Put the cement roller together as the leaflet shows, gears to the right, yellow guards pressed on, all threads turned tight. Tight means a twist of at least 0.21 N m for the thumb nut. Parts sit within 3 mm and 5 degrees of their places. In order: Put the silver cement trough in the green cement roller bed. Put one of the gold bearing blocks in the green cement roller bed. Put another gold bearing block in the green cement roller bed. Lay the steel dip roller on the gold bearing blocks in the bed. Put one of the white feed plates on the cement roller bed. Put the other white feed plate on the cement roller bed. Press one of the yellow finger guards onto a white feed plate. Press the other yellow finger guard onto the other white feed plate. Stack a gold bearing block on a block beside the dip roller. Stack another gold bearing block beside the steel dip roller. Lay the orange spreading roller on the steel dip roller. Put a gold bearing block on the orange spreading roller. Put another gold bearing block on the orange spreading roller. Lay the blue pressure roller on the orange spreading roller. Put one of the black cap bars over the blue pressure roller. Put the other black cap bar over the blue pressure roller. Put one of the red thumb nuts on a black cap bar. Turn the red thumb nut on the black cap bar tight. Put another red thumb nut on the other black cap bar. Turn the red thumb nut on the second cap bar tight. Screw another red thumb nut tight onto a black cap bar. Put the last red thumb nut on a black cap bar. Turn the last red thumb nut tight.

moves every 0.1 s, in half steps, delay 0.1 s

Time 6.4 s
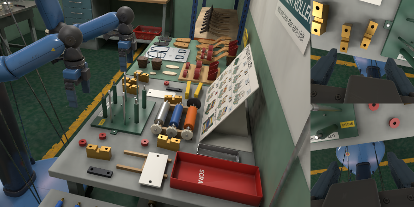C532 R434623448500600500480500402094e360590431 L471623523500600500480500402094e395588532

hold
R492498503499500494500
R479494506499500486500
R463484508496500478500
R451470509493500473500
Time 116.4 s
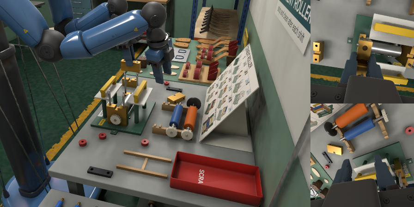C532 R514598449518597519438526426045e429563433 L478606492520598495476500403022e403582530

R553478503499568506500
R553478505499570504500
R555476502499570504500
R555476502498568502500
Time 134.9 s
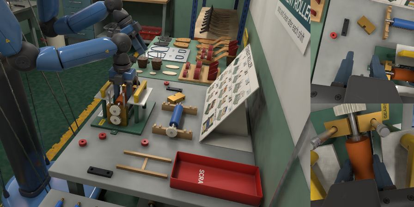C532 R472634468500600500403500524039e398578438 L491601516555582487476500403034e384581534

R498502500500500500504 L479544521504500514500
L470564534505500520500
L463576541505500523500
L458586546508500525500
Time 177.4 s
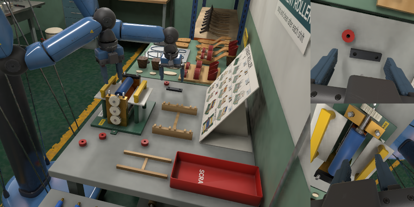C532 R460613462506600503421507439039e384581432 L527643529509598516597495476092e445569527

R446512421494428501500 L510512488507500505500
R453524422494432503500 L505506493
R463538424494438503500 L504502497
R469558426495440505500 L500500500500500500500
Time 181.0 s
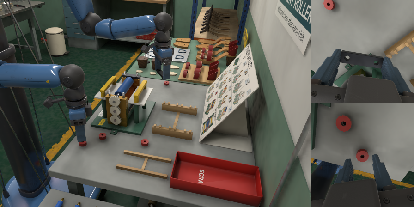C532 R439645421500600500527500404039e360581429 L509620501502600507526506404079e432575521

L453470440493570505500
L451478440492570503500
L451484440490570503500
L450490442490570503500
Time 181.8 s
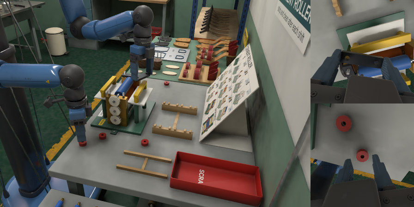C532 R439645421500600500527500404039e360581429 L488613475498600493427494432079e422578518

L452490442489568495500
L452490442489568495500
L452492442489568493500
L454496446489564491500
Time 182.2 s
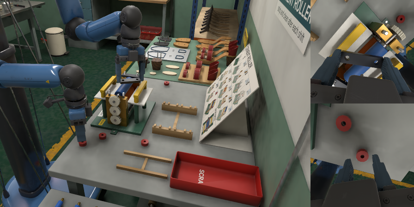C532 R439645421500600500527500404039e360581429 L478611463497599487404494474079e419578517

L459500451489558493500
L468502462491544495500
L480504473493530495500
L490502485498516498500
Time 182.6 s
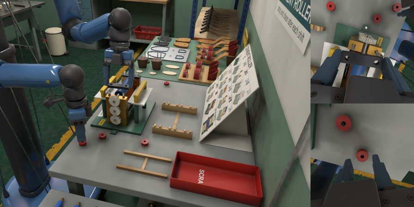C532 R439645421500600500527500404039e360581429 L469611452495598481401499517079e416579515

hold
L500498500
hold
hold
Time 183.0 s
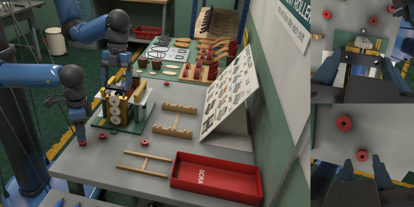C532 R439645421500600500527500404039e360581429 L468611451495598480403500524079e416578515

hold
hold
L498498502
hold
L500498500
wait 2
L498508500
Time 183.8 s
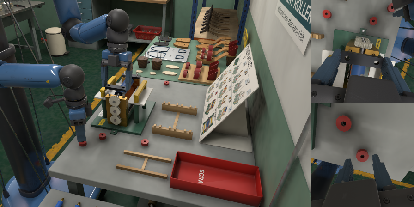C532 R439645421500600500527500404039e360581429 L468611451495598480403500524079e416579515

L498516500500502498500
L498518500
L498516500
L500510500
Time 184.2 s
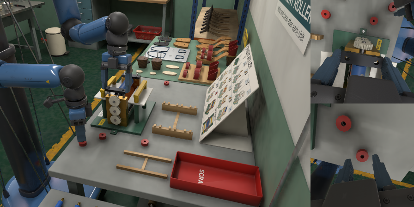C532 R439645421500600500527500404039e360581429 L468614451495598480403500525079e415579516

hold
hold
hold
L500502502
L500504500
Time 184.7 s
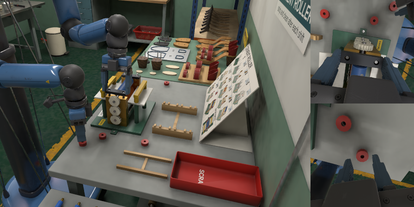C532 R439645421500600500527500404039e360581429 L468616451495598480403500525079e415579516

L497506496
L497506494
L504502499
L507502505
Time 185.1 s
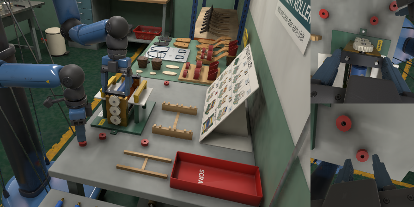C532 R439645421500600500527500404039e360581429 L468617450495598481403500525079e415579516

L499502506
R500500500 L493500505
L494500499
L497500494500500502500
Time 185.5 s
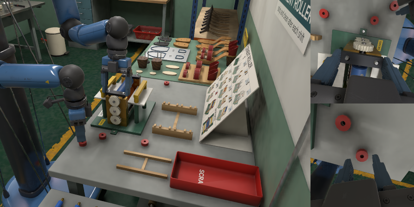C532 R439645421500600500527500404039e360581429 L468617451496598480403501524079e414579517

L500502498
L500504502
L500508502
L500510502
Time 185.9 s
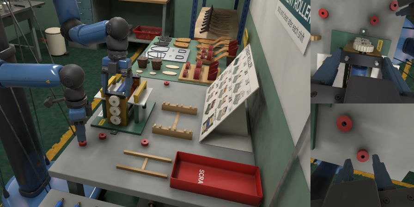C532 R439645421500600500527500404039e360581429 L468618451495598480403500524079e415579517

hold
hold
hold
R500520500 L500500500500500500510
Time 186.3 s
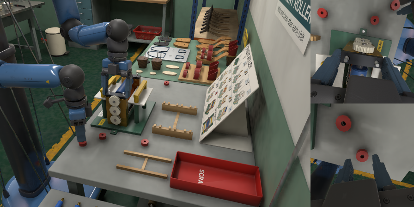C532 R439645421500600500527500404039e360581429 L468619451495598480403500525079e414579517

R500540500 L500500500500500500509
R500540500
R500530502500500498474
R500516502
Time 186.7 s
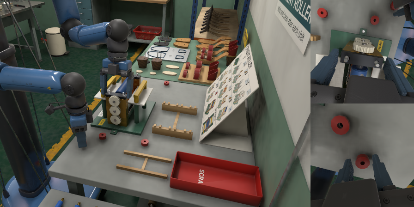C532 R439653421500600500527500404039e361581429 L468619451495598480403500525089e414579517

hold
hold
hold
hold
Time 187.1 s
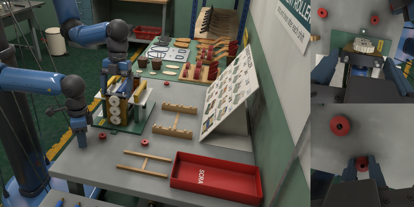C532 R439654421500600500527500404025e361581429 L468619451495598480403500525088e414579517

L500496500
L500482502
R500494500 L501466506
R503472504500496500500 L504466512500496500500
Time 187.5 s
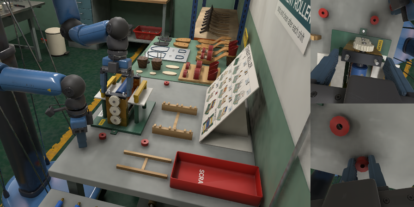C532 R439653421500600500527500404025e360581429 L468616451495598480403500525088e415579516

R505448509500492500500 L508474517502490502460
R512426527500484500500 L517482534503480504460
R520414544502474500500 L530484554503468504460
R528408559502464498500 L541492579505454505500
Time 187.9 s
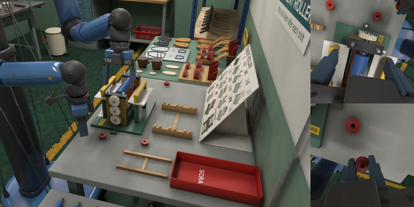C532 R442638427501600500539500408025e361581427 L472611459496598481400498509074e415579518

R532406568501456496500 L550498596507446505465
R535410576501452494500 L553502604507440505500
R538418582501448494500 L555504605507438505500
R540436583499448492500 L555506605507438505500
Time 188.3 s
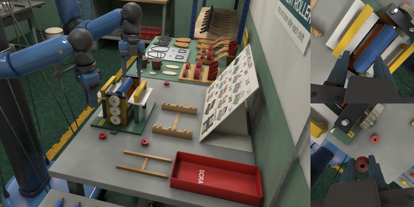C532 R449618444506600501569497428025e371582427 L483611481500599484407494465048e416580524

R542456583499446492500 L555508607507438505500
R543478593497442496500 L553510608507438505500
R547492603496438501500 L551512608507438505500
R550496608496434503500 L551512608507438507500
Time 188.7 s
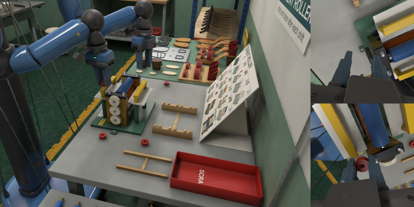C532 R457612461508600502591493459025e381581431 L493613502502599488429493429039e418580527

R550496610497434505500 L549514608507438507500
R547494603495436507500 L550520608507440507500
R541494589497442506500 L549528606507440505500
R530498569499456504500 L549534602508440503500
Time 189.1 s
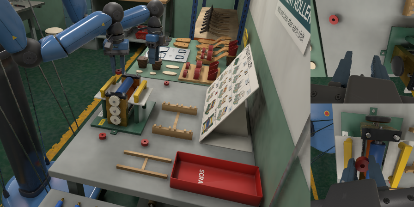C532 R469611487502600501599498514025e402575446 L505618530500600493476493403039e427577532

R519502548499470504500 L546538599508444503500
R509502523500484502500 L543540591508448501500
L539540579506454499500
R500500498 L531534560506464499500
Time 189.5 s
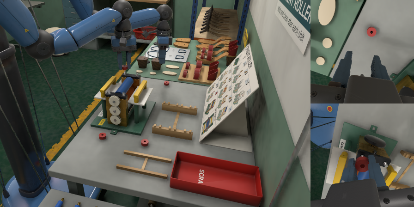C532 R471611494500600500596500528025e407572450 L513626548500600498512498401039e434575537

L522522539504476499500
L511510519502488500500
L503504506
hold
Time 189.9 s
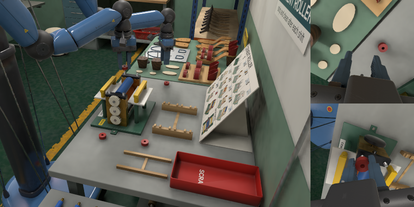C532 R471611494500600500596500528025e407572450 L517630556499600500528500404039e439572540

hold
hold
hold
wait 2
L500498498
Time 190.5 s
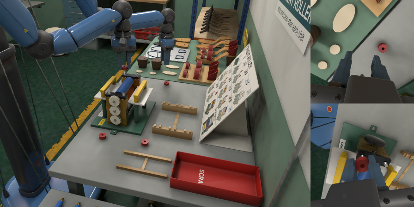C532 R471611494500600500596500527025e407572450 L517630556500600500527500404039e439572540

hold
hold
L500500500
R500504500
R500512500
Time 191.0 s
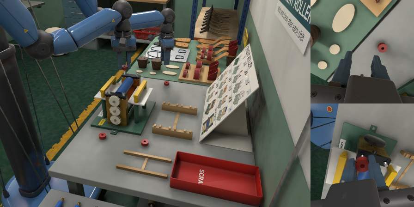C532 R471612494500600500596500527025e407572450 L517630555500600500527500404039e439572540

R500518500
R500520500
R500516498500524500500
R500506500500566500500
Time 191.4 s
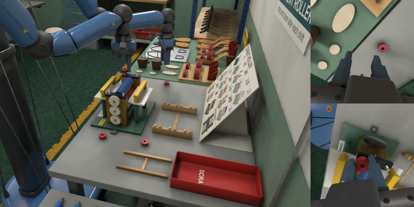C532 R471615494500600500598500520025e406573450 L517630555500600500527500404039e439572540

R500502500500594500500
R500502500500602500500
R500502500500582500500
R500502500500540500500
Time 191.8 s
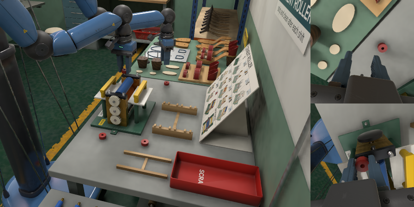C532 R471615494500600500591500459025e406573450 L517630555500600500527500404039e439572540

hold
hold
R500502500500500500510
R500502500500500500506
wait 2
